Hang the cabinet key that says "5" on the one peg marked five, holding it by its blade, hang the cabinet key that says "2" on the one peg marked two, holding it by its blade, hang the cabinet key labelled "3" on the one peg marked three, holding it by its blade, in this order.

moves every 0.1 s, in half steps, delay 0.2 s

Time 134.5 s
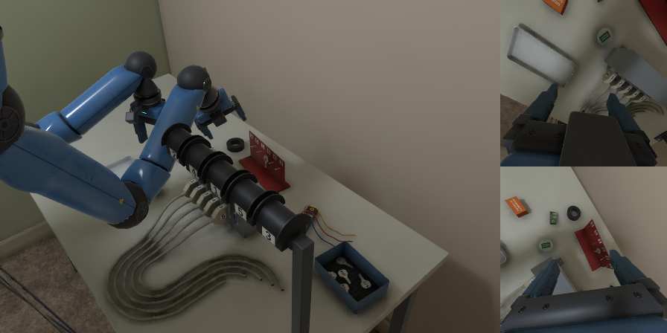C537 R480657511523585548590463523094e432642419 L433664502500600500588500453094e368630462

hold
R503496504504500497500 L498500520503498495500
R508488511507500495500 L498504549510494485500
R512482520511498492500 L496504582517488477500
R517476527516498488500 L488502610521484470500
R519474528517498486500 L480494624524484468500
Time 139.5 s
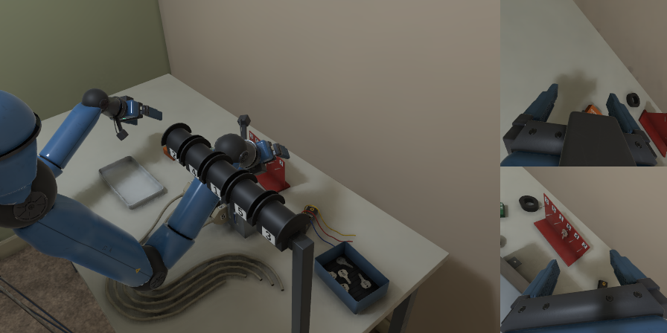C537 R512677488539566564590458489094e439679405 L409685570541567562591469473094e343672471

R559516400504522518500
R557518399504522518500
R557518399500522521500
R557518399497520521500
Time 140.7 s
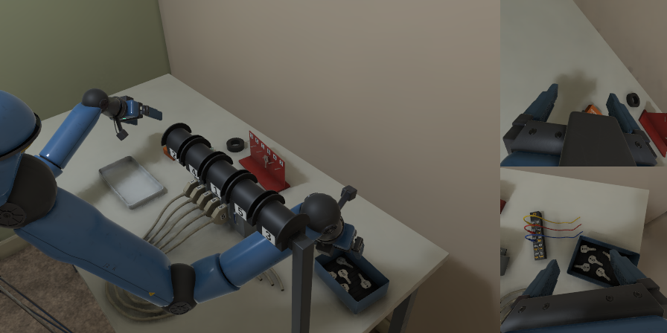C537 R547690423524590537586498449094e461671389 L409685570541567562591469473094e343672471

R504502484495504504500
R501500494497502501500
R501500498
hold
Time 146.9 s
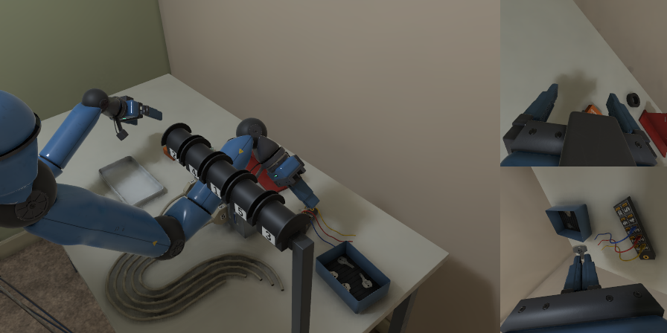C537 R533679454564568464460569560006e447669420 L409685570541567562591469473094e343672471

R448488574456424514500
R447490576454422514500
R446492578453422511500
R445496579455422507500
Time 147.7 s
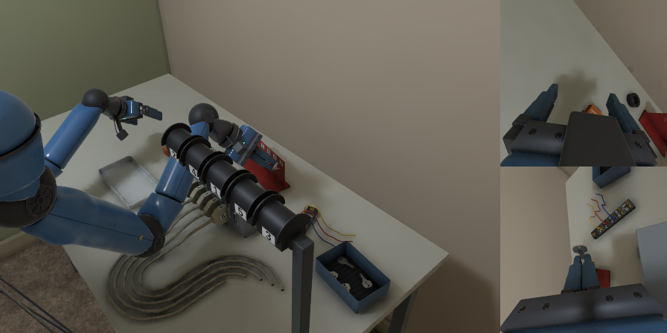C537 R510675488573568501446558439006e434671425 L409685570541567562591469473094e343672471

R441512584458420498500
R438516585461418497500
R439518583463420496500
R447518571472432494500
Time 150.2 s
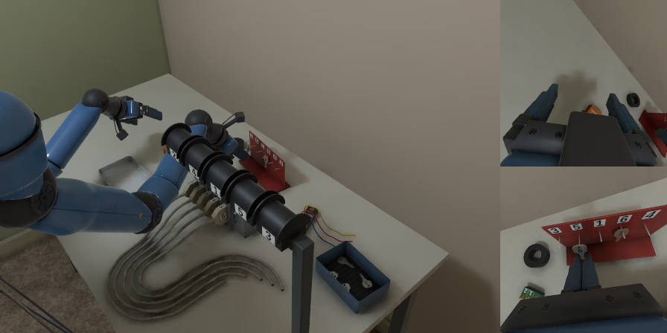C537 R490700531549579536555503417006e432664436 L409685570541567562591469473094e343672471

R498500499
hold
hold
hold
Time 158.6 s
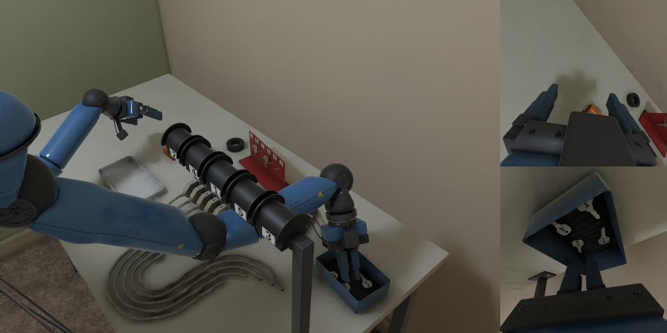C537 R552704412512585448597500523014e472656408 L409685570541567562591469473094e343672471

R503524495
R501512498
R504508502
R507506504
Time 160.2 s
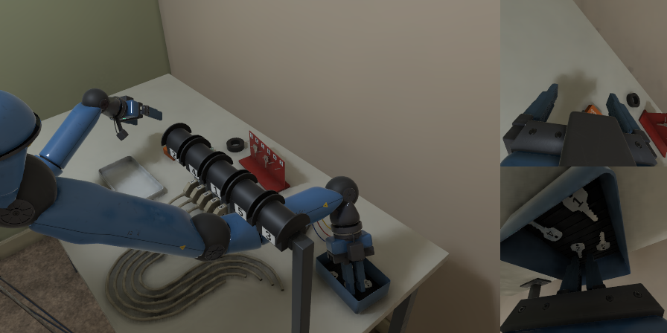C537 R554708408512585449597500523014e473656407 L409685570541567562591469473094e343672471

hold
hold
hold
R500502500486502497500
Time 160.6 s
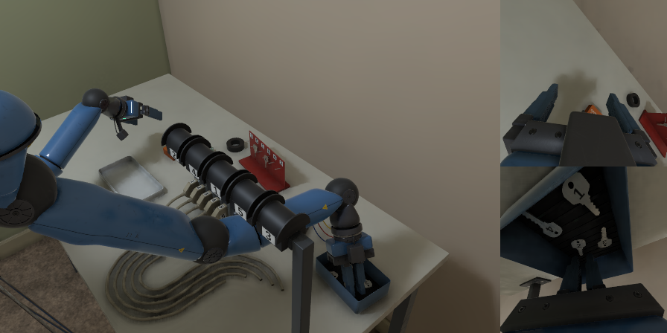C537 R554708407512585448597500523014e473656406 L409685570541567562591469473094e343672471

R502506501473504495500
R501508503480502496500
R500508504
R499506502
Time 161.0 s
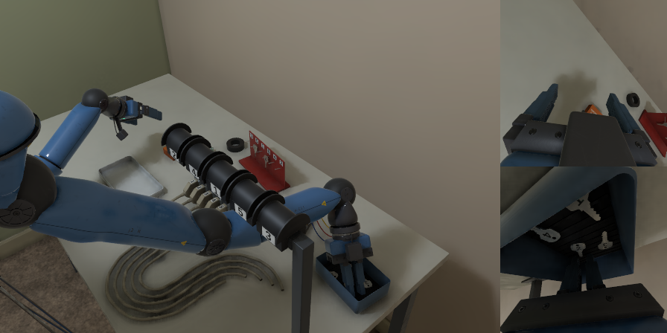C537 R554709407514577438598500521014e475653410 L409685570541567562591469473094e343672471

hold
hold
R500504500500500500486
hold
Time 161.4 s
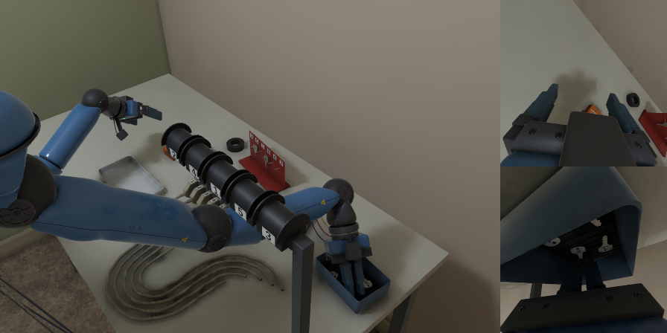C537 R554710408514577437598500521014e475653411 L409685570541567562591469473094e343672471

L500500500
hold
hold
hold
R499504497
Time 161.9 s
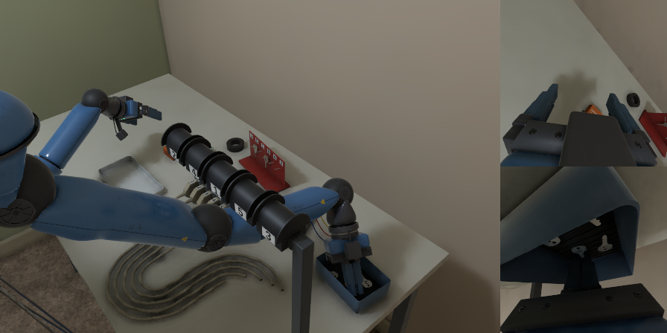C537 R554709408514576437598499521006e475652411 L409685570541567562591469473094e343672471

R499492497
R501478498
R502462501
R500452500
R502444501
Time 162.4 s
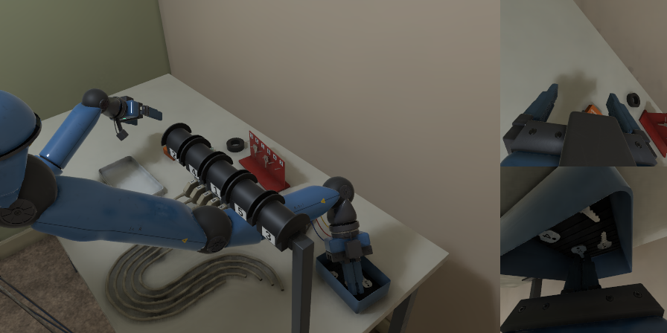C537 R555707408514577437598500521006e475653410 L409685570541567562591469473094e343672471

R504444502
R502464501
R500488500
hold
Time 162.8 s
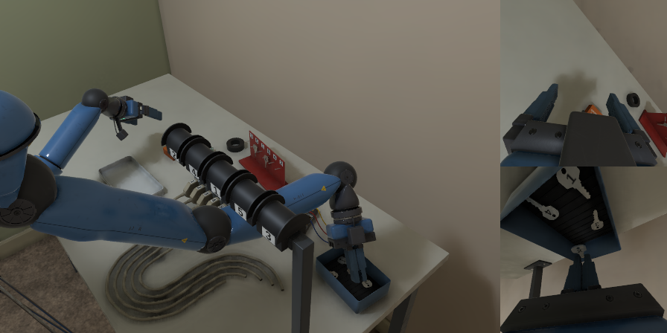C537 R555696408514577438598500521006e475653410 L409685570541567562591469473094e343672471

hold
R493492517494478506500
R484484537488454514500
R477478551481436519500
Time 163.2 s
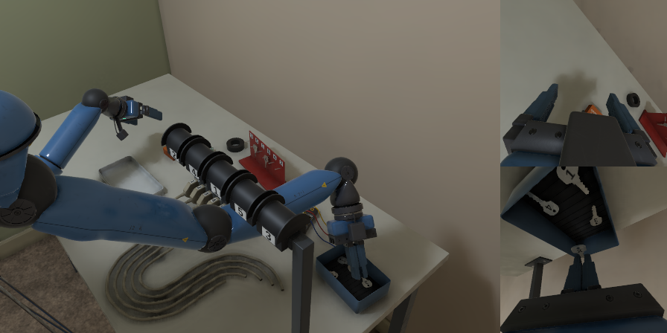C537 R555694408515576437597501523006e473654411 L409685570541567562591469473094e343672471

R472474560475424525500
R468472562470420529500
R471472562468422530500
R471474562466422529500
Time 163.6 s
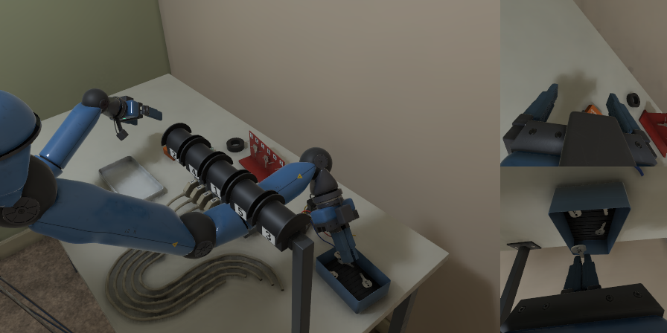C537 R550690419532572438577518561006e465661413 L409685570541567562591469473094e343672471

R469476561463424530500
R470476559461424529500
R470478559460424531500
R468480558459426530500
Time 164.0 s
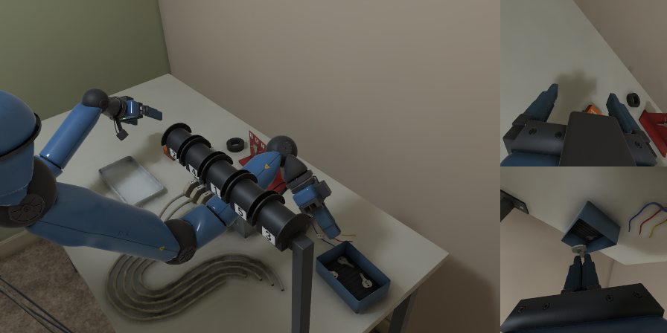C537 R544684433552566446524550583006e454667416 L409685570541567562591469473094e343672471

R468482558455426528500
R468484558454426525500
R468486558454426525500
R467488557454426525500
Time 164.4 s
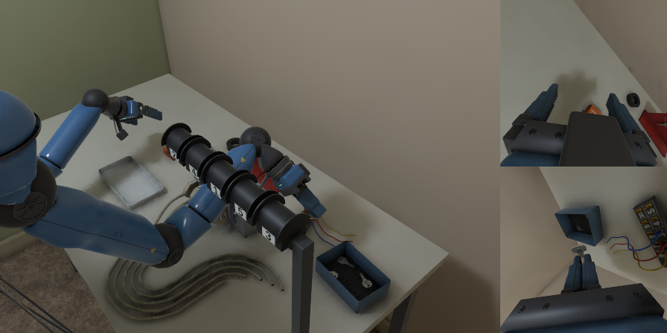C537 R537679446565564459466573559006e446671416 L409685570541567562591469473094e343672471

R466490559454426522500
R466494559454424521500
R466496559453424520500
R466500559454424518500
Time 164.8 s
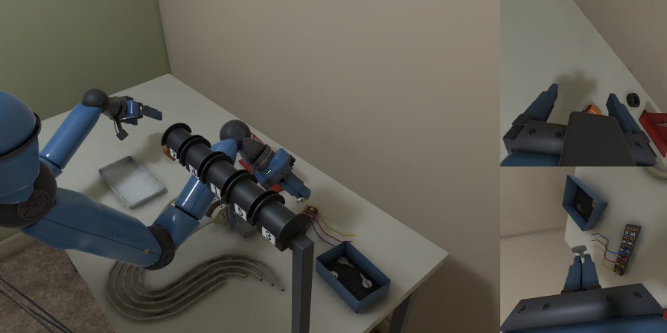C537 R529677459572565476434575503006e441673417 L409685570541567562591469473094e343672471

R464502558455424516500
R463506559456422514500
R463510559458420514500
R462516561460420510500
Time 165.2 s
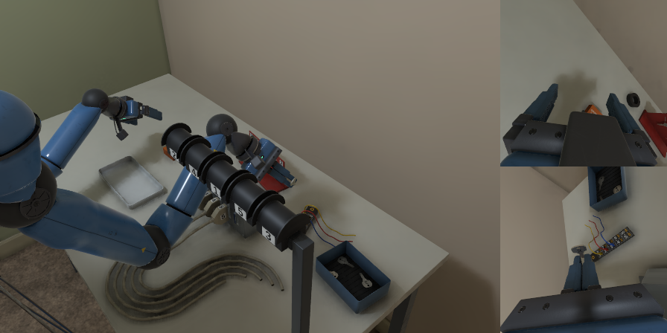C537 R520677474571571497446551434006e438674418 L409685570541567562591469473094e343672471

R460520560463420509500
R459524562465418510500
R459526562467418510500
R465524552474428506500
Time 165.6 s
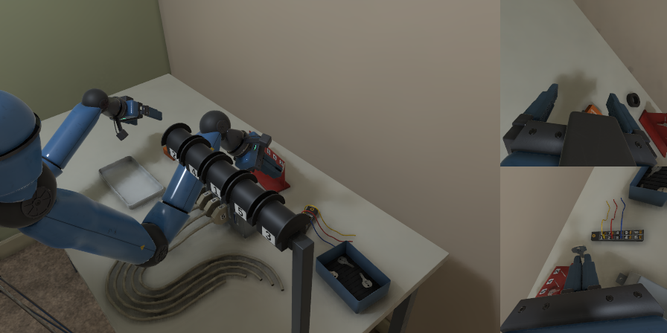C537 R513680485563577513487526404006e437673419 L409685570541567562591469473094e343672471

R473520540482444504500
R481514526489464503500
R490508515495478502500
R494504506
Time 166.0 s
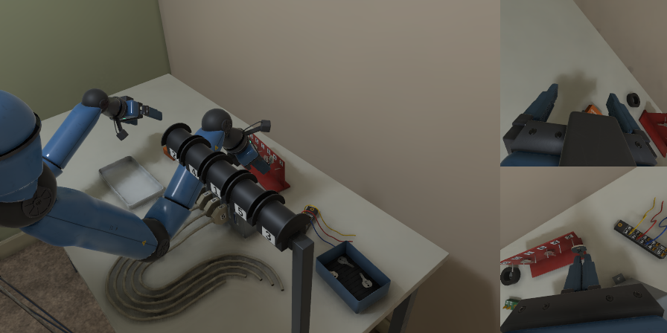C537 R505686497548584526538507408006e438672422 L409685570541567562591469473094e343672471

R499502502499496502500
hold
R500498500
hold
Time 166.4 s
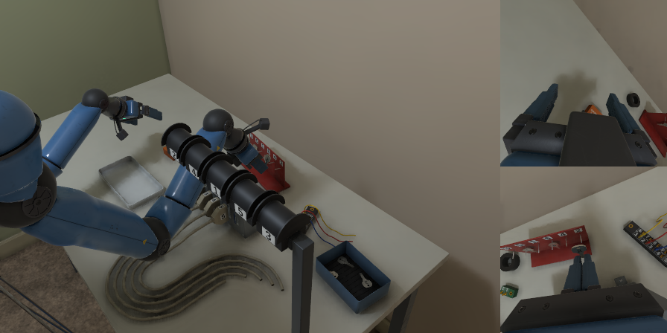C537 R504687499544585529548505412006e438671422 L409685570541567562591469473094e343672471

hold
R504510502498500504500
R507524504496500507500
R509534505494500511500
R507538504494500511500
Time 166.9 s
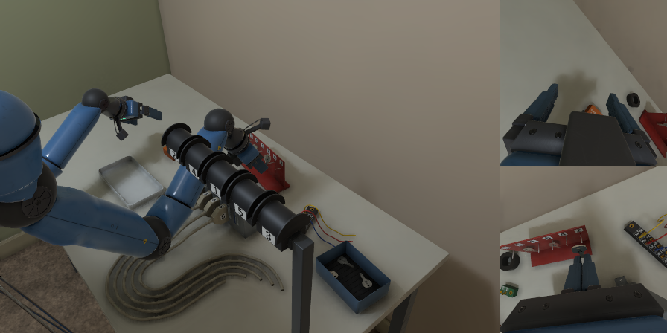C537 R504688500542586528548505412006e439671423 L409685570541567562591469473094e343672471

R505534503495500509500
R504530502496500507500
R502524501
R500518500499500502500
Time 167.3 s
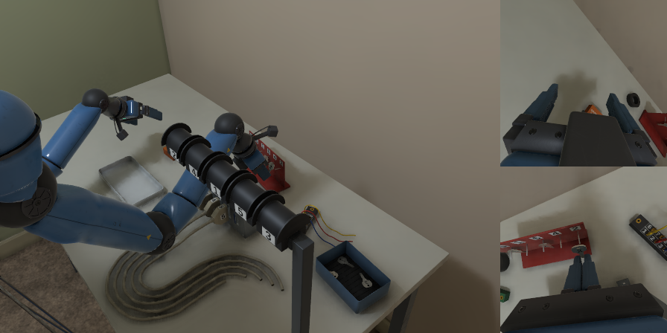C537 R506696501536590524548504412006e441669424 L409685570541567562591469473094e343672471

R498510499
R498506499
hold
R501500498499500502500
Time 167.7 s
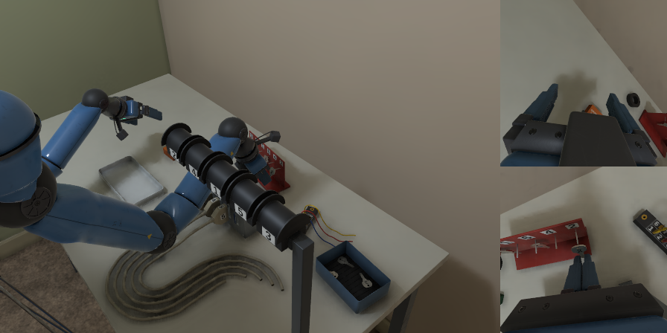C537 R506700501534591523548504412006e442669424 L409685570541567562591469473094e343672471

hold
R500500500
hold
hold
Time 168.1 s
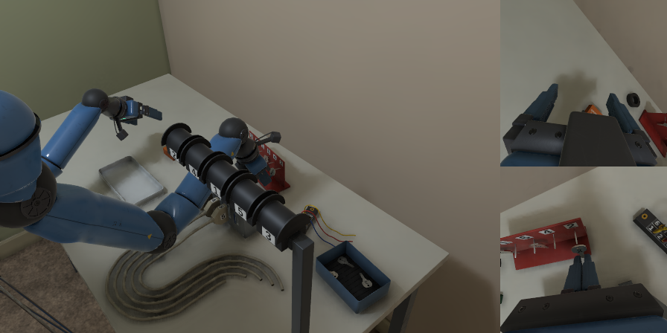C537 R506701501533592523548505412006e442669424 L409685570541567562591469473094e343672471

R500498500
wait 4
R500498500
hold
R502498501
R505500503
R507500504501500498500
R511502506503500495500
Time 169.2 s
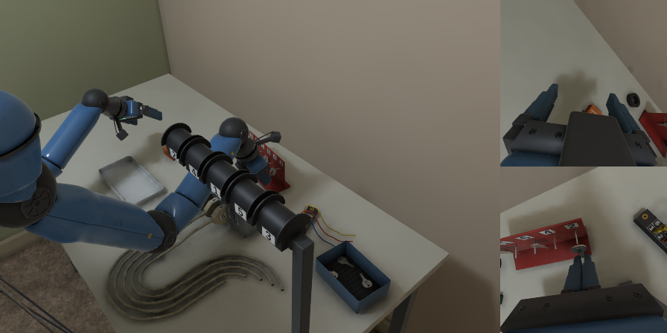C537 R506700501533592523548504412006e442668425 L409685570541567562591469473094e343672471

R516504509506500489500
R519506511509500484500
R518506512511500483500
R511502506508500489500
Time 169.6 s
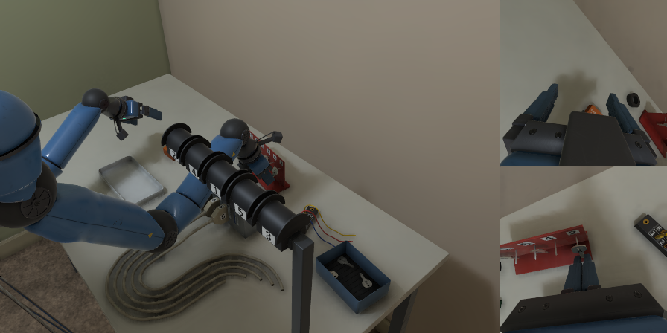C537 R509701502537590525548504412006e442668425 L409685570541567562591469473094e343672471

R504500502
hold
hold
R500498500500500500510
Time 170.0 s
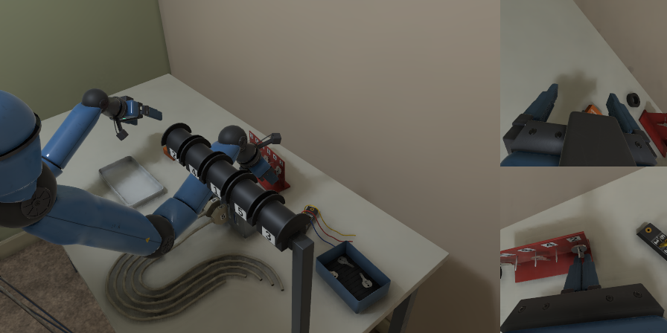C537 R511702504544585529548505413006e441670423 L409685570541567562591469473094e343672471

R500498500500500500508
hold
hold
hold
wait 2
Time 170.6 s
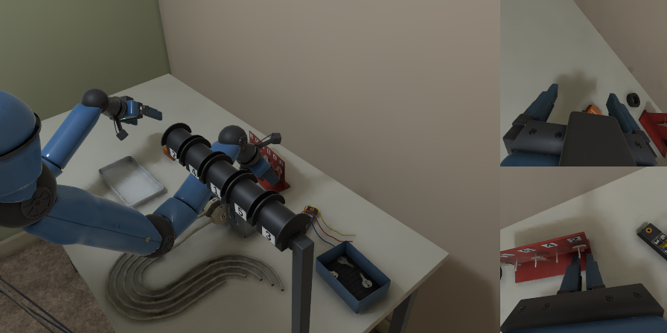C537 R511702504544585529548505413014e441670423 L409685570541567562591469473094e343672471

hold
hold
hold
hold
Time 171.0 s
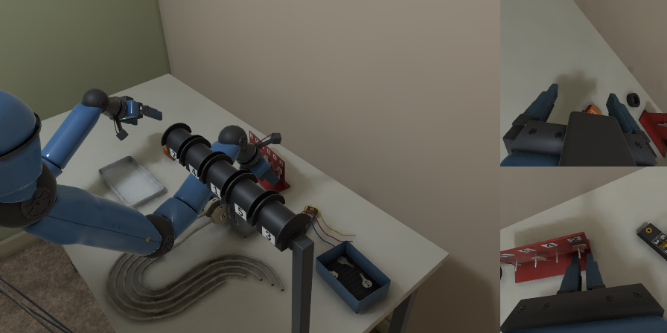C537 R511702504544585529548505413014e441670423 L409685570541567562591469473094e343672471

hold
hold
R493496496
R487490491
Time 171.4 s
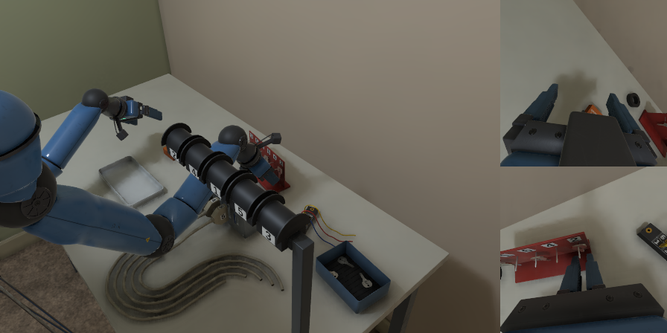C537 R511702504544585529548505413014e441670423 L409685570541567562591469473094e343672471

R485474485
R488458480499502502500
R496446466507506508500
R505442453516510516500
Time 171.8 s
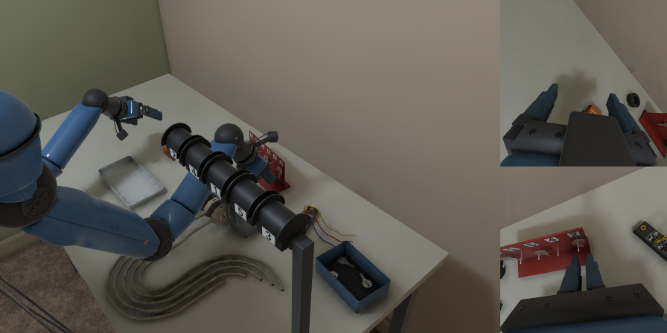C537 R509698502544585529548505412014e439671422 L409685570541567562591469473094e343672471

R517448436529516527500
R529454422536524538500
R541460413539530546500
R551468411538532551500
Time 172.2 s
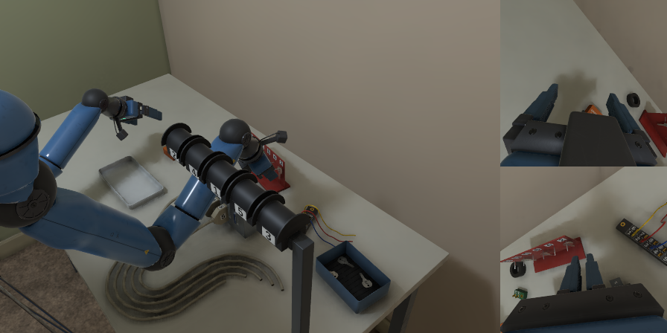C537 R511686490534585539536526411014e442673416 L409685570541567562591469473094e343672471

R560480412536534554500
R566490413531534556500
R571500416522536555500
R574510415516536554500
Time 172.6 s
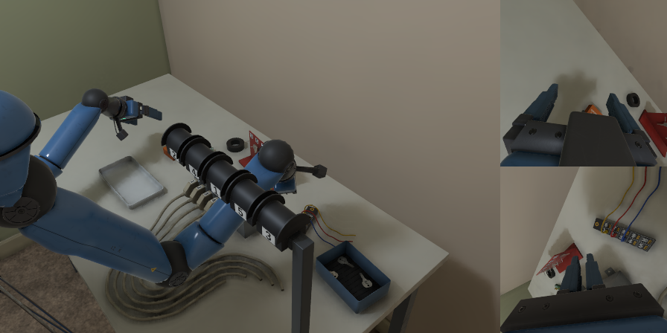C537 R522680471513581557497558418014e452673405 L409685570541567562591469473094e343672471

R574518415506538551500
R572524414497538551500
R570530413487540548500
R568534409479542543500
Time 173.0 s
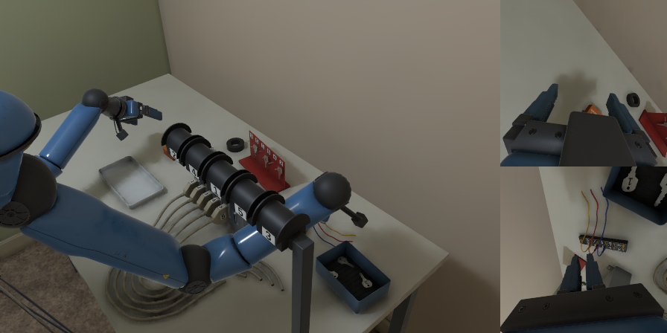C537 R539683452498578563451554431014e466666396 L409685570541567562591469473094e343672471

R563538405470544538500
R559538405465544535500
R546534416465540526500
R534526430468532517500
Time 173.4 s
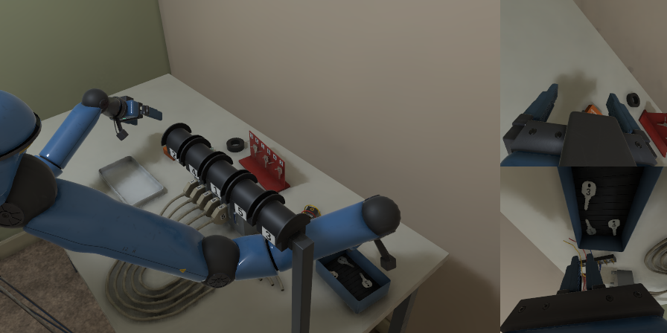C537 R554691432489585551418522447014e480654391 L409685570541567562591469473094e343672471

R521516452476520510500
R512508474485512503500
R506504489493506501500
R502502496497502501500
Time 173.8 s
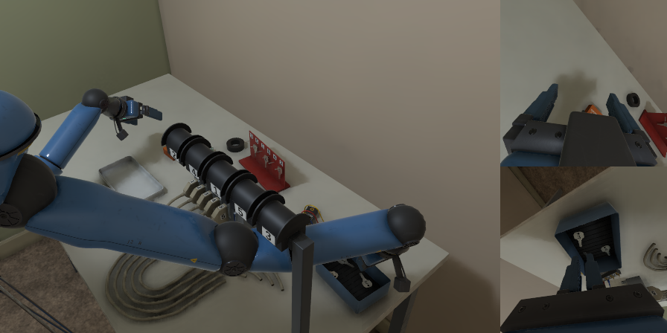C537 R560696418487593535407501464014e488643388 L409685570541567562591469473094e343672471

R501500498
hold
hold
R500524504
R497548510
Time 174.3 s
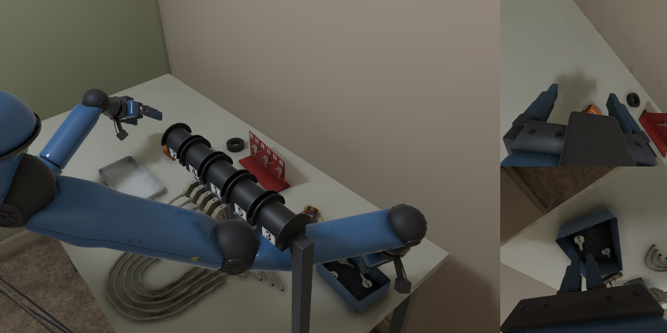C537 R561697417487593534406500465014e489642388 L409685570541567562591469473094e343672471

R495552509
R499544506
R500534504
R498526504
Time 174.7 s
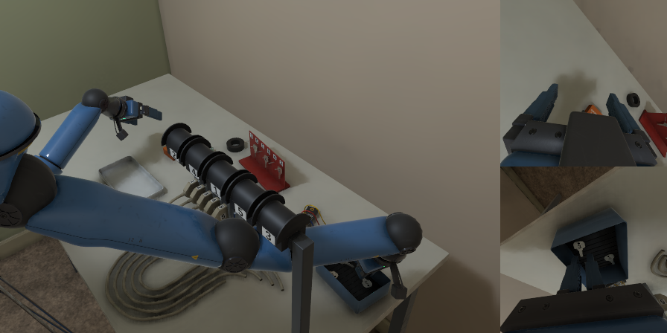C537 R560705419487593534406500465014e489642389 L409685570541567562591469473094e343672471

R496514500
R491508495
R489508494
R489508494
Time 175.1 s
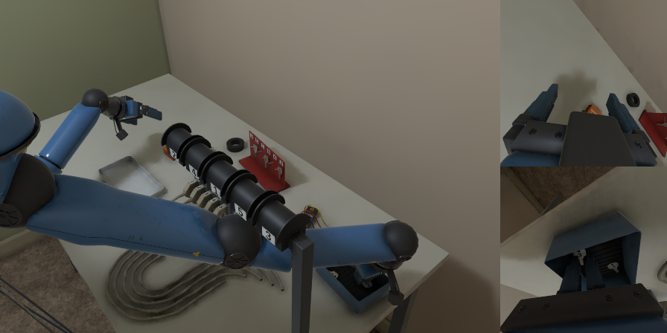C537 R560710419488593534406501465014e489640390 L409685570541567562591469473094e343672471

R488508493
R486506492
R489502494
R495496497
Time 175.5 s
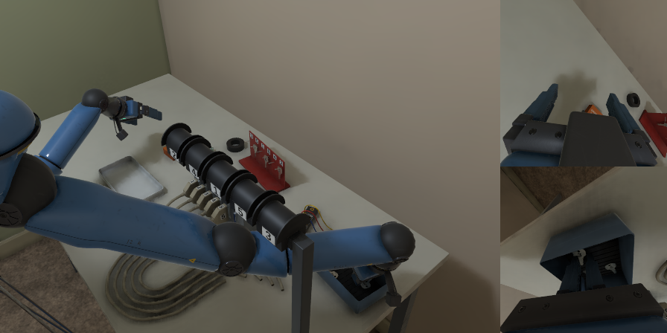C537 R559710419488593534406501465015e487645389 L409685570541567562591469473094e343672471

R500494509
R501494519
R501494523
R502494522
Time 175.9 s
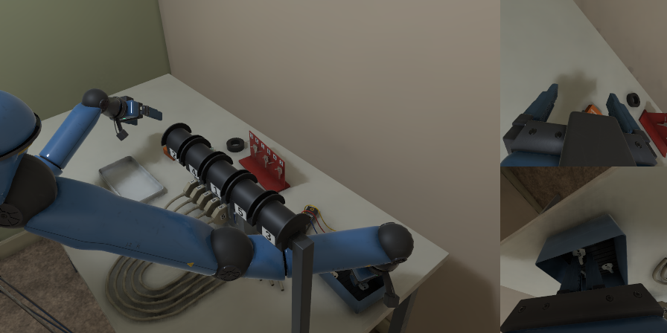C537 R558710419488593534406500465014e486646389 L409685570541567562591469473094e343672471

R502496513
hold
R500500500
hold
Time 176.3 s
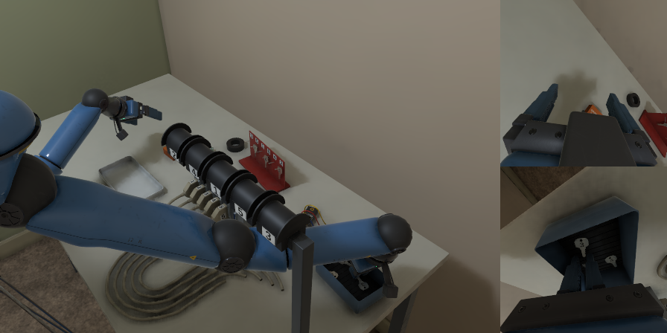C537 R558709423487593534406500465014e487644391 L409685570541567562591469473094e343672471

hold
R500508500
R497516501500500500486
R497512501
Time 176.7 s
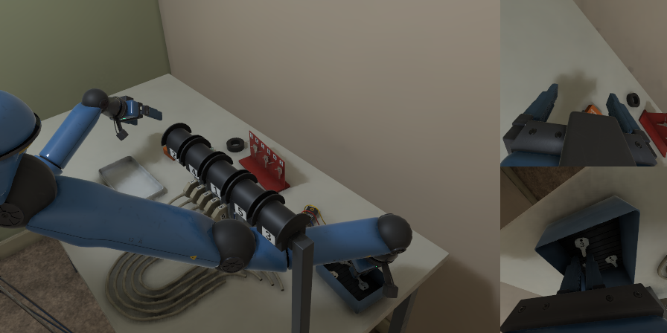C537 R558709423487593534406500465014e487644391 L409685570541567562591469473094e343672471

hold
hold
R500504500
R500492500
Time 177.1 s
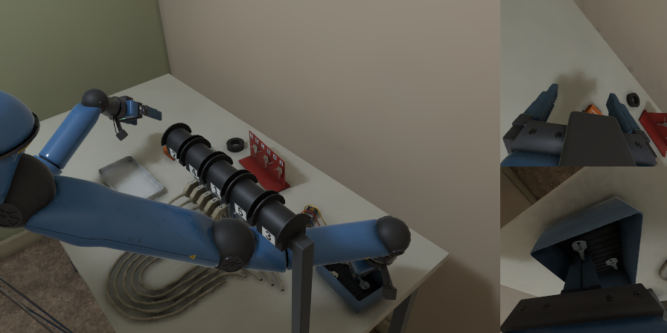C537 R558710423488593534406500465006e487644391 L409685570541567562591469473094e343672471

R498478499
R498462499
R496452498
R495444497
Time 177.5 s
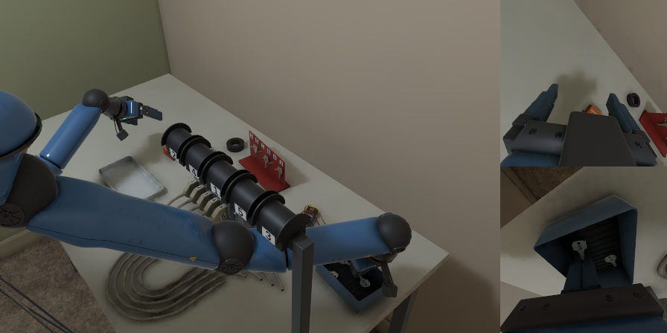C537 R558707423487593534406500465006e486645391 L409685570541567562591469473094e343672471

R495444497
R498464499
R500488500
hold
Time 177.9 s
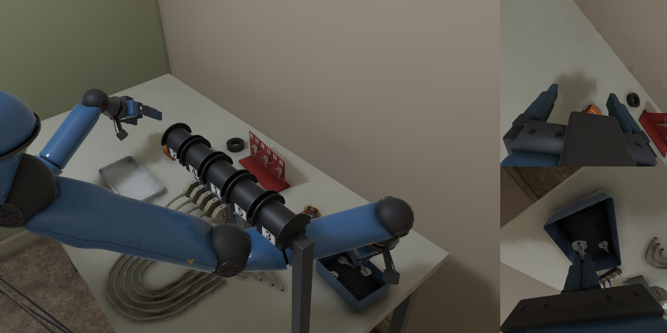C537 R557696423488593534406501465006e485647391 L409685570541567562591469473094e343672471

hold
R486490529511492492500
R469480561525484484500
R455474587531476476500
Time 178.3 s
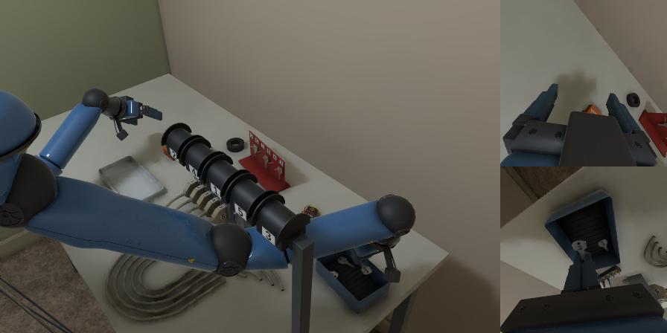C537 R557695423488593535407501464006e485647391 L409685570541567562591469473094e343672471

R445470604534472471500
R440468611529474468500
R438468610522476464500
R437470607514478462500
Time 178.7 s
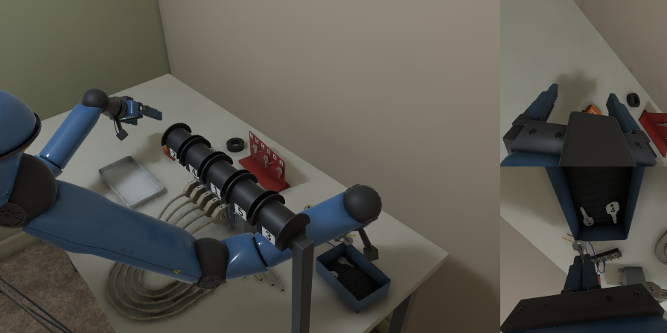C537 R546689443497584553417528451006e475659394 L409685570541567562591469473094e343672471

R436472604509480462500
R435474601502484462500
R435474601496486461500
R434476600490486460500
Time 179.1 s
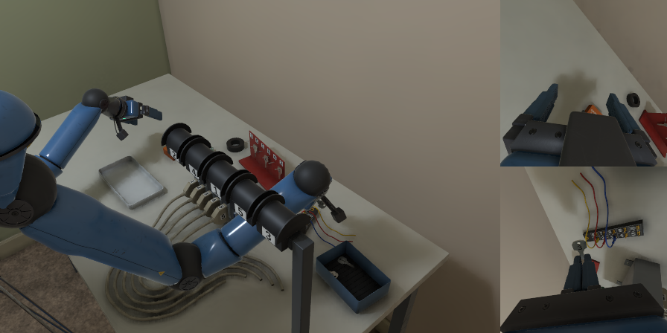C537 R532683467511578561438554443006e461669400 L409685570541567562591469473094e343672471

R433480598486486458500
R432484595482486458500
R430484594477484458500
R429486593471484457500
